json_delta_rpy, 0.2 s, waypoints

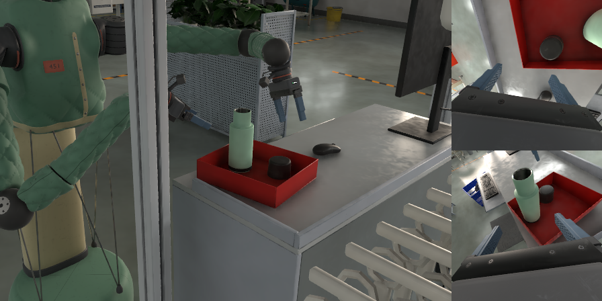R 632 201 195, 28 79 -54, 94 -33 0, 110. L 831 415 208, 37 4 -93, -91 24 -35, 98. Camera 1732 -757 726, -65 64 -40, 69 72 3

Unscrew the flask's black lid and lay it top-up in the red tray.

{"done": true}
